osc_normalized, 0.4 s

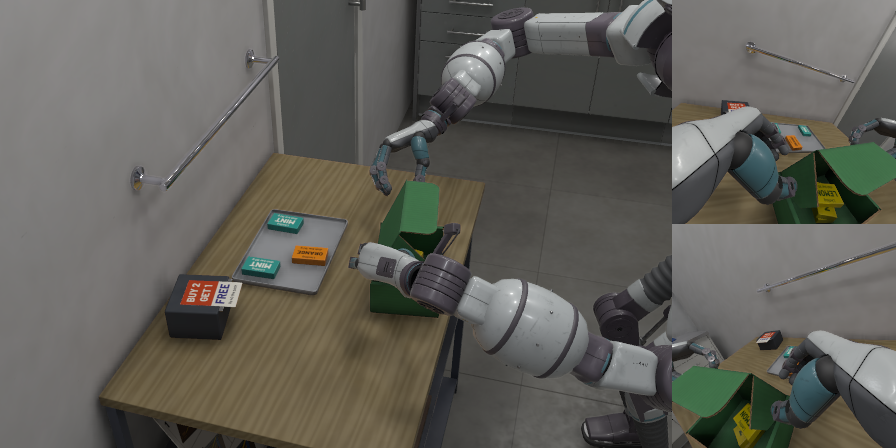R 699 -36 163, 9 75 -65, 100 -6 8, 40, tips 21 28 153, 30 88 155, 6 88 155. L 748 235 162, -17 -74 -65, -95 29 -8, 40, tips 21 -28 153, 30 -88 154, 5 -89 155. Base. Camera 862 1434 1128, -1 -81 -59, -100 3 -2

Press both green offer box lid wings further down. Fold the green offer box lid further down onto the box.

[-0.017, 0.005, 0.014, 0.003, -0.025, -0.027, 0.33, 0.000, 0.000, 0.000, 0.000, 0.000, 0.000, 0.000, 0.000, 0.000, -0.014, -0.001, 0.014, -0.013, -0.028, 0.041, 0.32, 0.000, 0.000, 0.000, 0.000, 0.000, 0.000, 0.000, 0.000, 0.000, 0.000, 0.000, 0.000]
